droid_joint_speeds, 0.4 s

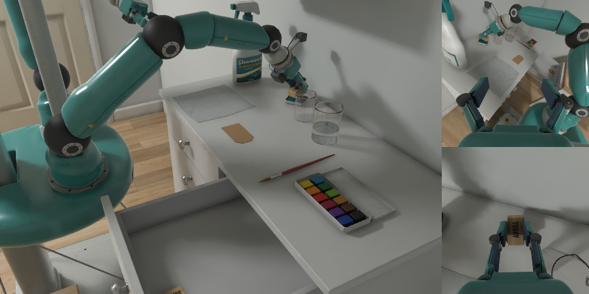R joints -1 40 69 -8 33 160, 730 -205 183, 62 20 -76, 31 -95 0, 31. L joints -8 -12 127 58 46 102, 387 54 348, 38 -85 -37, -80 -51 33, 96. Torso joints 400. Camera 59 -1085 667, 35 76 -54, 90 -43 -3

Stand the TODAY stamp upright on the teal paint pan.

[0.00, 0.00, 0.01, -0.01, -0.02, 0.02, 0.78, 0.00, 0.00, 0.00, 0.00, 0.00, 0.00, 0.00, 0.000]
